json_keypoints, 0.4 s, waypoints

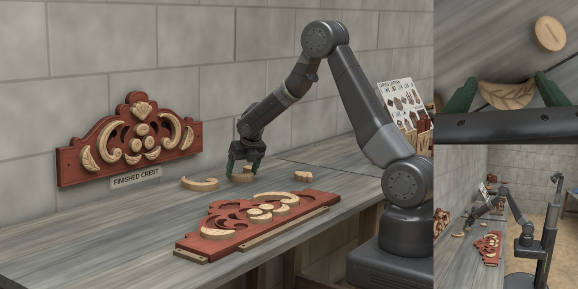R 673 -107 27, 38 -19 -91, -43 -90 0, 83. Base. Camera -462 1423 533, 62 -76 -21, -78 -63 1
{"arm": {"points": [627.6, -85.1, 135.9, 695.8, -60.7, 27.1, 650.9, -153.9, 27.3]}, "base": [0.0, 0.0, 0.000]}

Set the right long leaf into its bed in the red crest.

{"arm": {"points": [627.9, -85.2, 140.8, 693.7, -65.2, 31.9, 653.0, -149.8, 32.2]}}
